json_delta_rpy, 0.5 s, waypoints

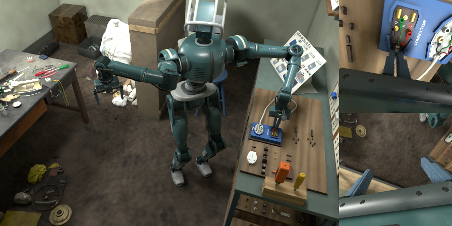R 164 -571 345, 0 0 -100, 0 100 0, 110. L 412 322 72, 3 3 -100, -64 -76 -4, 7. Base. Camera 1252 -659 1253, -68 25 -69, 35 94 0

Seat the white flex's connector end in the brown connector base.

{"right": {"position": {"x": 0.0, "y": 0.5, "z": 0.4}}, "left": {"position": {"x": 0.1, "y": 0.1, "z": -0.1}, "rotation": {"roll": -0.2, "pitch": 0.3, "yaw": -0.5}, "grip": 0.18}, "base": {"forward": -0.1, "left": 0.0, "turn_left": 0.0}}
